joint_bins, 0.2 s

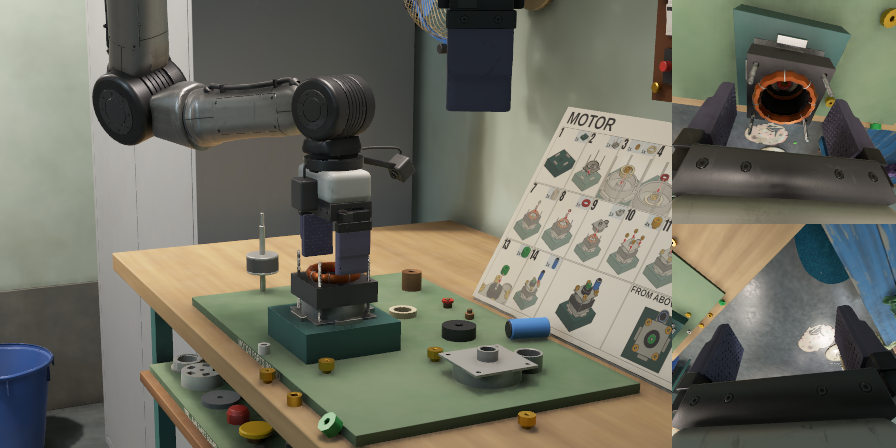R joints 52 61 -60 122 73 -95 55, 419 -300 361, 0 0 -100, 0 -100 0, 94. L joints -12 24 -27 119 15 -97 65, 272 197 120, 0 0 -100, 51 -86 0, 88. Torso joints 591. Base. Camera 400 -1014 418, -10 97 -21, 99 10 0

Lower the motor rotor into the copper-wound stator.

128 128 128 128 128 128 128 255 128 129 130 135 130 121 129 130 128 128 128 128
